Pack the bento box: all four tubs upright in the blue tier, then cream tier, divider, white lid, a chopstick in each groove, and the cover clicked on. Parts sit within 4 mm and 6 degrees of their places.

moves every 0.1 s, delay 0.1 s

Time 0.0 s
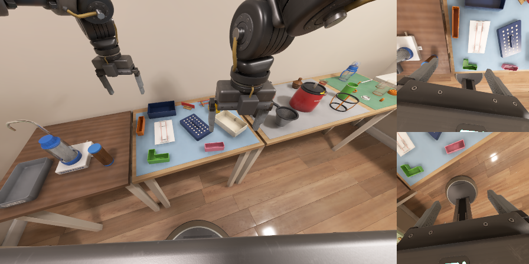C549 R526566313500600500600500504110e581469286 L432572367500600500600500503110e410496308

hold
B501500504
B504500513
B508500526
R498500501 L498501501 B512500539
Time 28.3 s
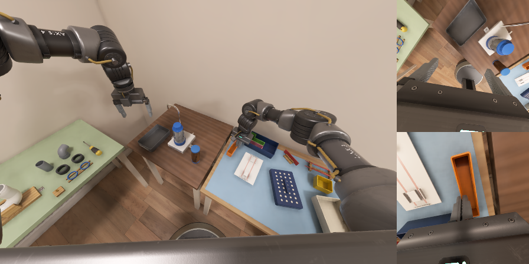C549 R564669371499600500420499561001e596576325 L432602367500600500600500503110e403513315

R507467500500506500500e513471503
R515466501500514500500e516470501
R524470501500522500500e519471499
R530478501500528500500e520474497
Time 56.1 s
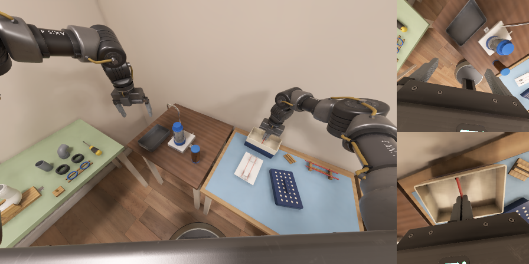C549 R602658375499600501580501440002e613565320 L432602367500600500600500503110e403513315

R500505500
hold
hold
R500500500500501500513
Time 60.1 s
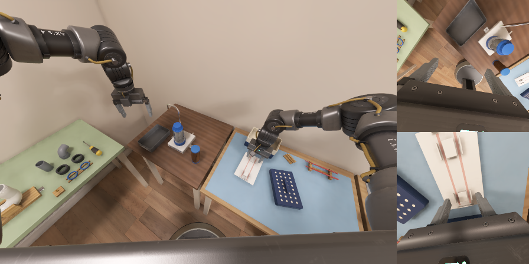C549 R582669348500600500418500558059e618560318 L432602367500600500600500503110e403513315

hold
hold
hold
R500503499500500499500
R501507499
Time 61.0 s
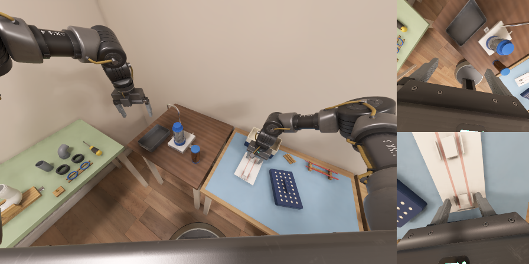C549 R582673347500600500418500558059e617563318 L432602367500600500600500503110e403513315

R499503501501500500460
R500501500500500500460
hold
R500500500500500500460
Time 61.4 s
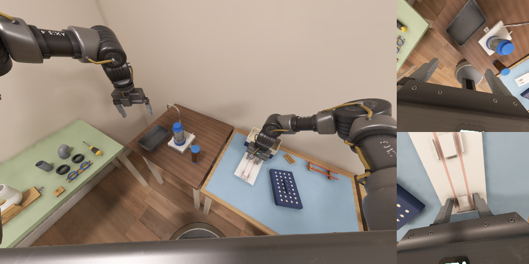C549 R582674348500600500418500558045e617563318 L432602367500600500600500503110e403513315

R500500500500500500490
R500498500500500500490
R500492500500500500490
R500484500
R501473501500503500500
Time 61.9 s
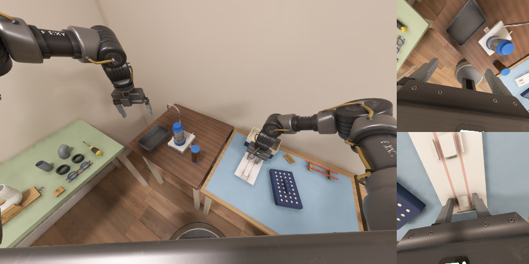C549 R582673347500600500418500558045e617563318 L432602367500600500600500503110e403513315

R504462502500507500500
R509450506500514500500e513468494
R515445510499522500500e513465492 Le500500500
R519454513499529500500
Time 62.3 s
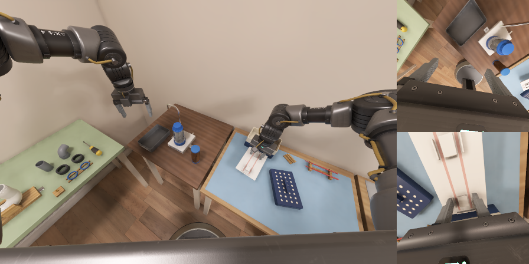C549 R584655349500600501427500569045e623549315 L432602367500600500600500503110e403513315

R521470514500532500500
R521487514500532499500
R521496515500532500500
R521501514500533500500
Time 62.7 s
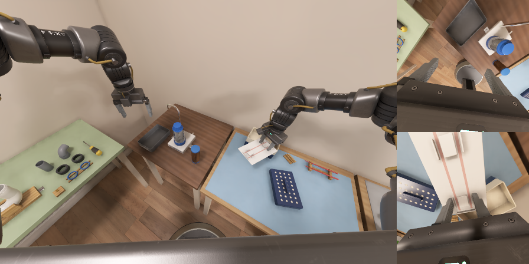C549 R593644355500600500465500594045e626547313 L432602367500600500600500503110e403513315

R521503514500533500500
R521504514500532500500
R521505515500532500500e498506503
R522506514500533500500e497505503
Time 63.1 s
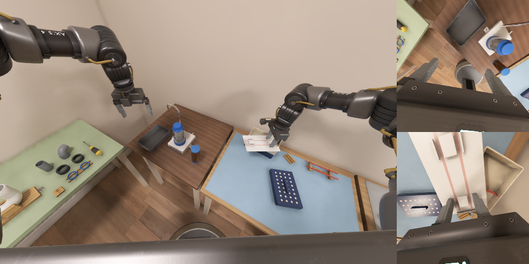C549 R602646361500600500512500599045e626550313 L432602367500600500600500503110e403513315

R521506514500531499500e495507504
R518506512500528500500
R514506510500522500500
R509505506500514500500
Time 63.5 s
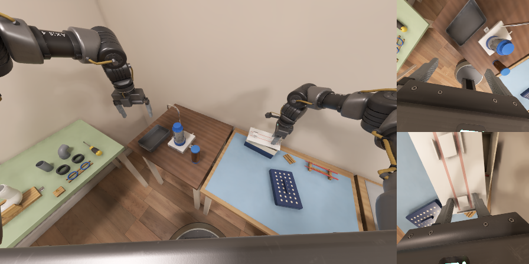C549 R610648367500600499552501585045e624553314 L432603367500600500600500503110e403513315

R505505503500507499500
R502504501501503499500
R500502500
hold
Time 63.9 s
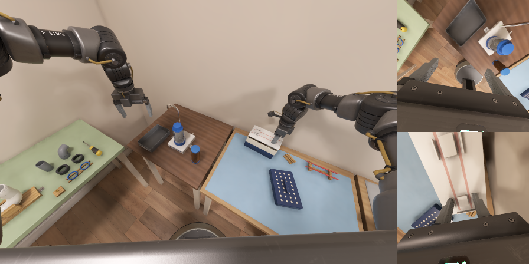C549 R612651368501600500561500580045e624555314 L432603367500600500600500503110e403513315

hold
R500500500
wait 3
R499501500500500501500
R499503500
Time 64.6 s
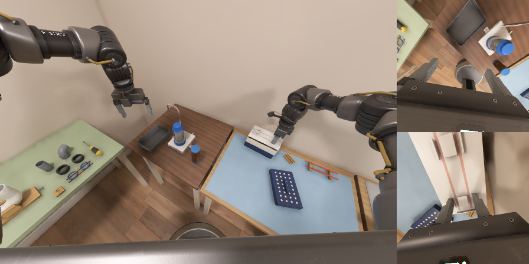C549 R612651368500600500560500580045e624555314 L432603367500600500600500503110e403513315

R500506500
R500507500
R500507500
R500505500
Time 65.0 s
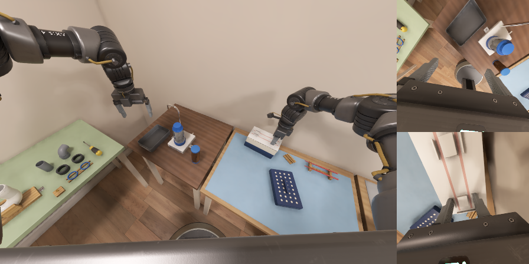C549 R612654368500600500560500580045e623557315 L432603367500600500600500503110e403513315

R500503500
hold
hold
hold
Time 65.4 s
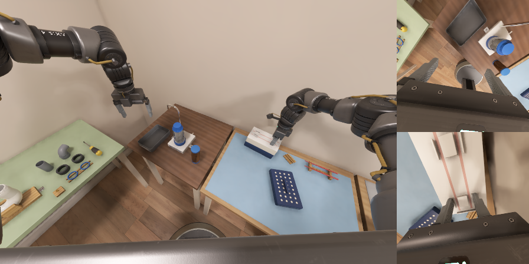C549 R612654368500600500560500580045e623558315 L432603367500600500600500503110e403513315

hold
hold
hold
hold
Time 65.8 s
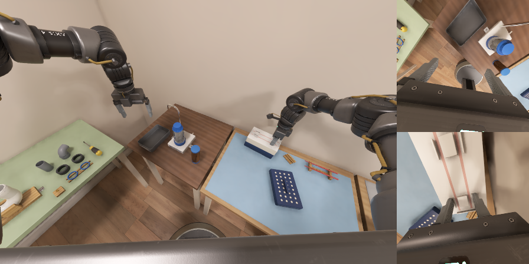C549 R612654368500600500560500580045e623558315 L432603367500600500600500503110e403513315

hold
R500500500500500500511
hold
hold
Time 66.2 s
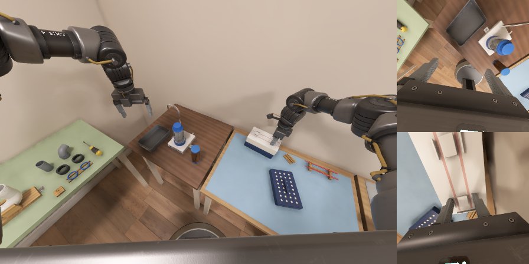C549 R612654368500600500560500580049e623558315 L432603367500600500600500503110e403513315

hold
hold
R500496500
R500492499
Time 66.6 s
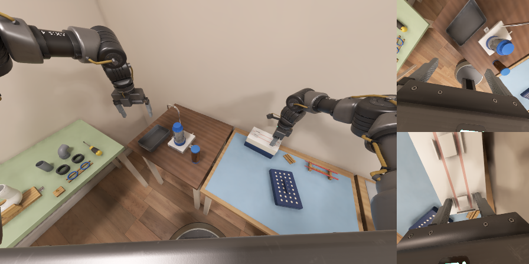C549 R612654368500600500560500580056e623557315 L432603367500600500600500503110e403513315

R504489497
R511488494501499500500
R525490488502498499500
R539494481503498498463
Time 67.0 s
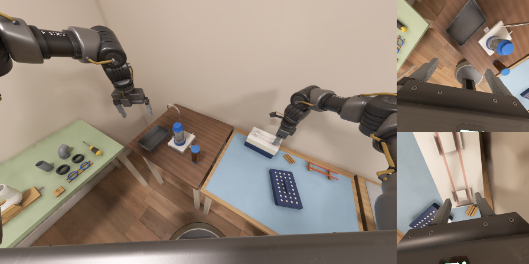C549 R617650365501600501559499581056e628554311 L432603367500600500600500503110e403513315

R547500477504498497500
R549506476504498497500
R549512475504497497500e528502468
R549516475504497497500e525504469
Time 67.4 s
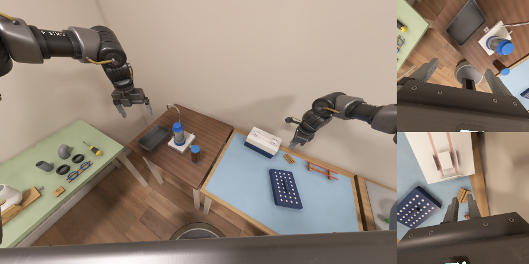C549 R636652356505600507556492582019e641554298 L432602367500600500600500503110e403513315

R549518476504497497500e521504469
R549520475504498498500
R549521475505498498500
R550523474504498497500
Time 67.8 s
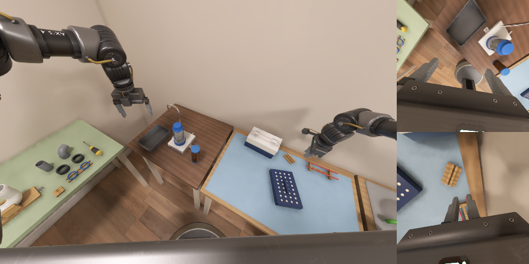C549 R657660346507599513553485583019e649557285 L432602367500600500600500503110e403513315

R546520477504498497500
R541516480504498498500
R530511485503498498500
R517507491
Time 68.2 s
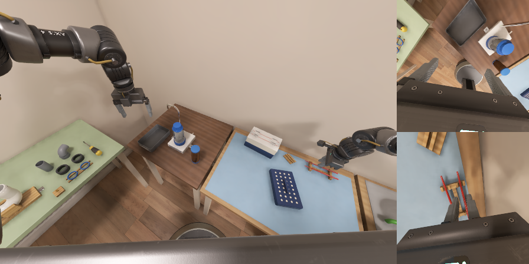C549 R673667338510598517550480584019e652560279 L432602367500600500600500503110e403513315

R507503496501500499500
R502501499
hold
hold
hold
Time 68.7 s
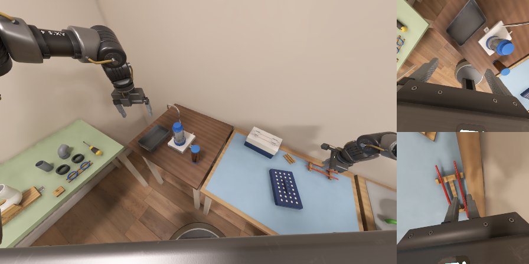C549 R676668336511598519550478584019e653561277 L432602367500600500600500503110e403513315

R501500501
R501500503
R501504503
R501508502
R501511501
